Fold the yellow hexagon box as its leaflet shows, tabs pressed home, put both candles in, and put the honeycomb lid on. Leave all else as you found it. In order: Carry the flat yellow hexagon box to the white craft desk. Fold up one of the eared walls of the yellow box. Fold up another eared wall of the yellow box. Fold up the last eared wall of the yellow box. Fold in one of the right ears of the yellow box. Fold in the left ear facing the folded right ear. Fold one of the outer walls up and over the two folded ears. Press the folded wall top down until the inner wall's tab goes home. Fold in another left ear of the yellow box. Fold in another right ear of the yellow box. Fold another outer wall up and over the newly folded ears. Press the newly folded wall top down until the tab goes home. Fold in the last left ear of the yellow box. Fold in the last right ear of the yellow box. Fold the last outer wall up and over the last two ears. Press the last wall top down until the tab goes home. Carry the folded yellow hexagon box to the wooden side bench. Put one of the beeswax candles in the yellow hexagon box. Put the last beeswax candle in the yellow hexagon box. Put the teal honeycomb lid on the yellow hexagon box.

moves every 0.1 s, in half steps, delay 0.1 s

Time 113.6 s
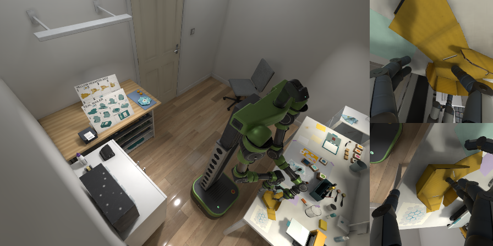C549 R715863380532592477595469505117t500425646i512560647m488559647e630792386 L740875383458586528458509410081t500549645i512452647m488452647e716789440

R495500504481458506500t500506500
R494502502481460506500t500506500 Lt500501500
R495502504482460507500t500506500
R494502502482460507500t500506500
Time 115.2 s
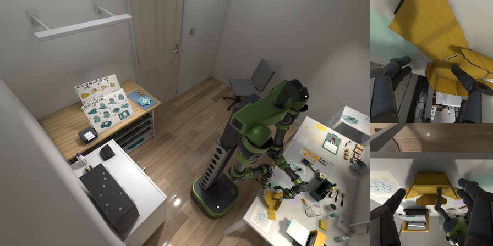C549 R713864382536588469559505581104t500438646i512560647m488560647e625792387 L740875383458586528458509410080t500549645i512452647m488452647e716789439

R498520501497496503500
R498528501
R498532501
R498524501
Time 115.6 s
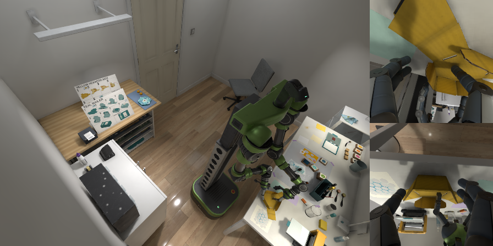C549 R713868382535588468556507582104t500438646i512560647m488560647e626792388 L740875383458586528458509410080t500549645i512452647m488452647e716789439

hold
hold
hold
R500504494t500503500i500496500m500497500
R502506490500498500500t500511500i500489500m500489500
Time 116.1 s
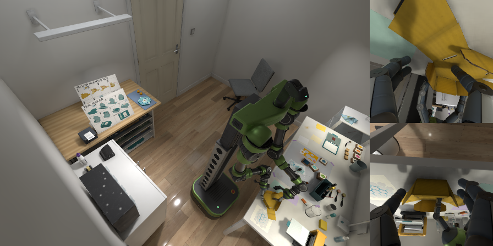C549 R713870382536588468556507582104t500439646i512560647m488560647e627792388 L740875383458586528458509410080t500549645i512452647m488452647e716789439

R505506490i500489500m500489500
R505502493t500510500i500489500m500489500
R505500496t500503500i500495500m500501500
R505500496t500498500i500495500
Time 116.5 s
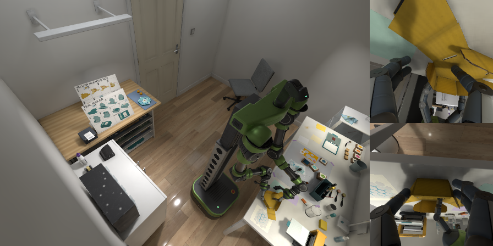C549 R714871380536588468556507583083t500449646i512548647m488551647e627792388 L740875383458586528458509410080t500549645i512452647m488452647e716789439

Rt500502500i500499500m500497500
R503500497t500508500i500496500m500491500
Rt500513500i500494500m500489500
Rt500511500m500490500
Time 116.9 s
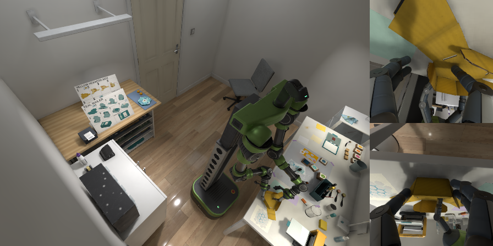C549 R715871380536588468556507583079t500451646i512544647m488550647e628792388 L740875383458586528458509410080t500549645i512452647m488452647e716789439

Rt500511499i500492499m500488500
R500498500t500511499m500488499
Rm500487499
Ri500496499m500486499
Rm500487500
Rt500509499i500497499m500488500
hold
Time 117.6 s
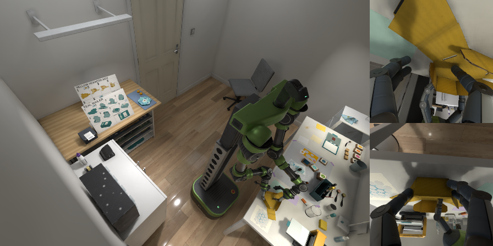C549 R715871380536588468556507583072t500454645i512538646m488548646e628792388 L740875383458586528458509410080t500549645i512452647m488452647e716789439

Rt500506500i500498500m500491500
R497498503t500502500i500499500m500497500
R495496504t500499500i500501501m500501500
R492490507t500498500i500503501m500502500
R491482508m500502500
R490470506
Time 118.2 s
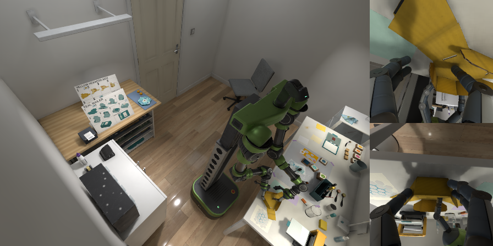C549 R714870380536588468556507583075t500452645i512540647m488549646e627792388 L740875383458586528458509410080t500549645i512452647m488452647e716789439

R493462504t500499500i500505500m500499500
R496470501i500506500
Ri500506500m500498500
hold
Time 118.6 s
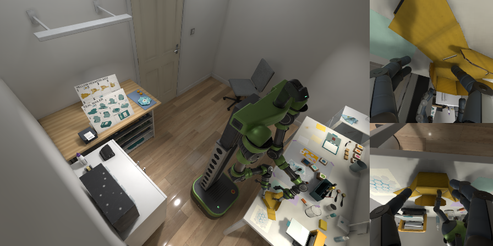C549 R713865381536588468556507583079t500451645i512545647m488549646e625792387 L740875383458586528458509410080t500549645i512452647m488452647e716789439

hold
R502498487508502503500t500504499i500496498m500496500
R503498473516506510500t500512489i500489489m500488490
R507498459526508515500t500513487i500488487m500488489
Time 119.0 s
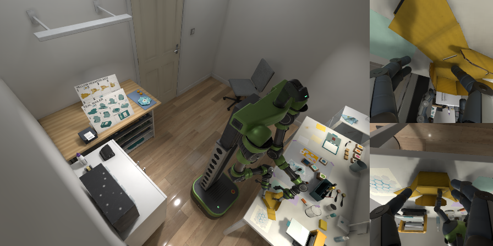C549 R714865380534589470556506583074t500454645i512544646m488546646e625792387 L740875383458586528458509410080t500549645i512452647m488452647e716789439

R508500451531510518500t500512487i500489487m500487486 L495504504
R509500443537510518500t500511492i500490492m500489491 L495492504
R509500437540510516500t500511496i500490496m500489495 L495474504
R508500433543510510500t500509499i500491499m500491499 L497442503
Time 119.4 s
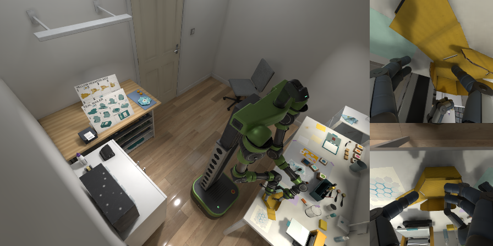C549 R715865371523597487561496579042t500470630i512529631m488529631e628792386 L740874384458586529458510410081t500550646i512452647m488452647e716790440

R508502433545510506500i500495500m500495500 L496414501500504497500t500499500
R503504436541508502500t500505500i500495500m500495500 L490410501490522485500
R504504444533506498500t500501500i500499500m500499500 L483424502477542470500
R502508456526504496500t500503498i500497499m500497499 L476446502466560461500
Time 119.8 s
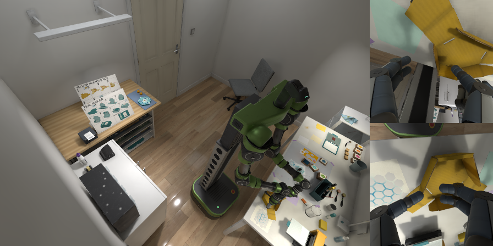C549 R717866360519597512565478572026t500478630i512521631m488521631e633791382 L740861384465589529452509413081t500550646i512452647m488452647e711791444

R502510469517502496500t500502500i500497500m500497500 L474464504462568456500
R500508482510502497500t500504498i500498499m500497499 L473476502464574455500
Rt500507497i500495498m500495498 L474482504464576455500
R499500498t500501500i500499500m500499500 L474486504465578456500
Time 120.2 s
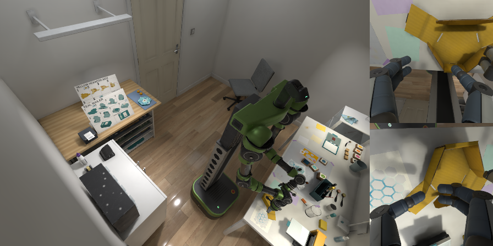C549 R717867355521595522566469569020t500481628i512519630m488518630e636791378 L736855383501599515423510437081t500549646i512452647m488452647e700793455

Rt500503499i500497499m500497499 L475490505466578458500
Rt500497502i500501501m500501501 L477492504469578458500
Ri500501501 L478494505470578459500
Rt500497502 L480494504473576460500
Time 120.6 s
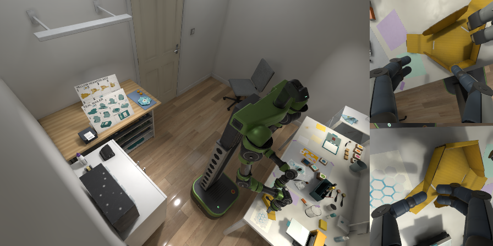C549 R717867355521595522566469568017t500483628i512517629m488517630e636790378 L733853383528595487406524476081t500549646i512452647m488452647e692792468

L481496506476574463500
L483496504477572464500
L483498504480570467500
L484498503483568467500
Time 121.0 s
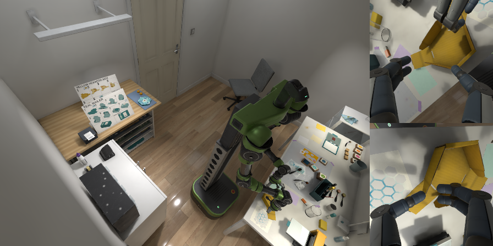C549 R717867355521595522566469568019t500481629i512518630m488517630e636790378 L730852383536584459412545514081t500549646i512452647m488452647e687790480

L485498505484566469500
L485500505485566468500
L487500503487560472500
L491500502492542481500
